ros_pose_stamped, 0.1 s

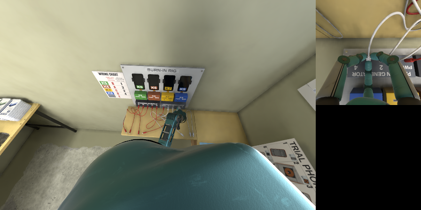R 382 -386 99, 64 -42 -64, 74 54 39, 12, tips 0 -13 152, 13 7 151, -13 8 151. Base. Head -30 57. Camera 90 -34 855, 47 -27 -84, -49 -87 0
pose: {position: {x: 0.3821, y: -0.3856, z: 0.0989}, orientation: {x: 0.477, y: 0.770, z: -0.010, w: 0.424}}
gripper: {position: 0.0124}
thumb: {thumb_x: 0.0000, thumb_y: -0.0134, thumb_z: 0.1523}
index: {index_x: 0.0126, index_y: 0.0073, index_z: 0.1514}
middle: {middle_x: -0.0135, middle_y: 0.0078, middle_z: 0.1513}
base: {forward: 0.0000, left: 0.0000, turn_left: 0.000}
head: {pan: -0.516, tilt: 1.001}

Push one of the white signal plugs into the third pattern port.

pose: {position: {x: 0.3847, y: -0.3871, z: 0.0998}, orientation: {x: 0.478, y: 0.770, z: -0.010, w: 0.424}}
gripper: {position: 0.0000}
thumb: {thumb_x: 0.0000, thumb_y: -0.0021, thumb_z: 0.1470}
index: {index_x: -0.0003, index_y: 0.0003, index_z: 0.1444}
middle: {middle_x: -0.0034, middle_y: 0.0018, middle_z: 0.1454}
base: {forward: 0.0001, left: 0.0000, turn_left: 0.000}
